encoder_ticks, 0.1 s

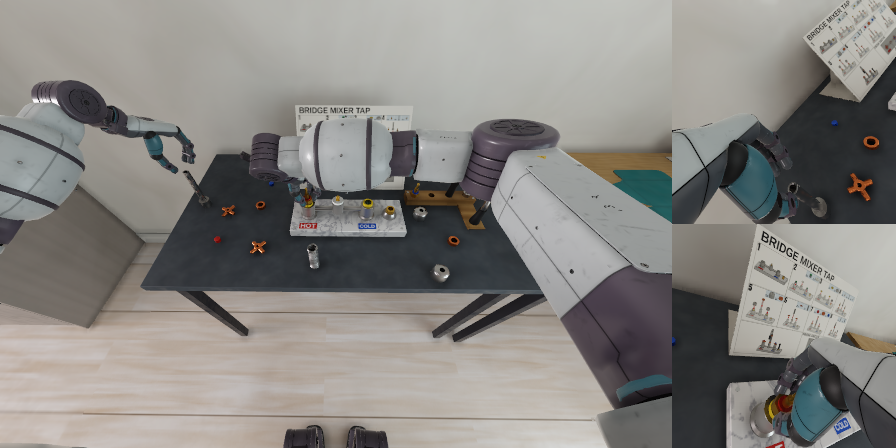R joints 106 13 -96 95 48 -101 119, 719 104 892, -1 1 -100, 81 -59 -1, 20, tips 19 36 153, 34 77 154, 8 76 154. L joints 65 58 -23 88 70 -72 -11, 784 502 976, 0 0 -100, -93 36 0, 34, tips 21 -31 153, 34 -85 155, 9 -85 154. Torso joints 457. Base. Head 1 52. Camera 203 1 1408, 62 1 -78, 2 -100 0
3249,2190,960,3134,2592,896,3401,20,19,36,153,34,77,154,8,76,154,2787,2709,1784,3047,2847,1231,1927,34,21,-31,153,34,-85,155,9,-85,154,457,0,0,2048,2059,2635

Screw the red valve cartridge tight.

3281,2117,925,3023,2736,804,3637,5,24,61,145,32,65,150,8,68,151,2787,2708,1784,3045,2848,1232,1926,34,22,-31,153,33,-85,155,9,-85,154,457,0,0,2048,2059,2635
